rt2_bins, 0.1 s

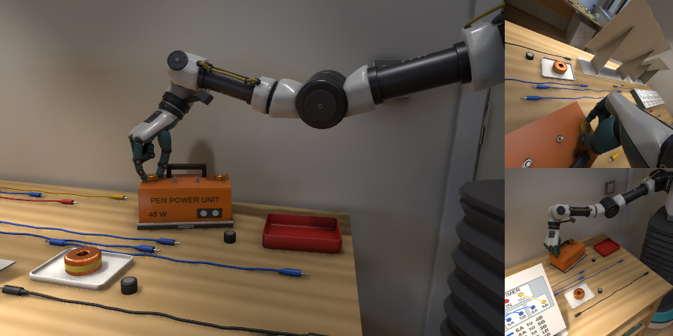R 635 -466 928, 0 0 -100, 87 49 0, 10, tips 15 30 124, 15 65 125, 6 44 63, -10 42 56, -22 41 51. Base. Camera 539 359 1138, -15 -96 -23, -99 15 3

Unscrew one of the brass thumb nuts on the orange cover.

0 128 128 128 128 128 128 255 128 128 128 128 128 128 128 128 128 128 128 128 128 128 128 128 128 128
